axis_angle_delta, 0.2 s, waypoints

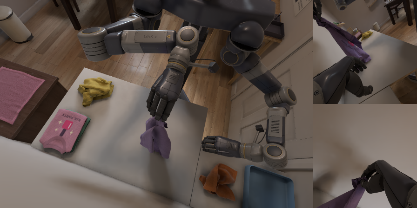R 499 25 1197, 58 0 -81, 81 0 58, 2, tips 16 42 122, 21 59 124, 4 60 124, -13 56 122, -27 58 110. L 442 286 933, 1 -18 -98, -3 98 -18, 55, tips 15 -12 124, 21 -82 125, 4 -82 125, -13 -83 122, -28 -85 109. Base. Camera 657 34 1615, -41 -9 -91, -37 92 7

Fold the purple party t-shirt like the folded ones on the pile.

right position: 0.0 -2.3 -2.5; rotation: -0.13 0.99 0.00 2.3; gripper: 0.1; thumb: 0.0 0.4 -0.1; index: 0.0 -0.3 -0.1; middle: 0.0 -0.1 -0.1; ring: 0.0 0.1 0.0; little: 0.0 0.0 0.0
left position: 0.0 0.0 0.0; gripper: 5.6; thumb: 0.0 0.0 0.0; index: 0.0 0.0 0.0; middle: 0.0 0.1 0.0; ring: 0.0 0.0 0.0; little: 0.0 0.0 0.0
base: 0.0 0.0 0.0
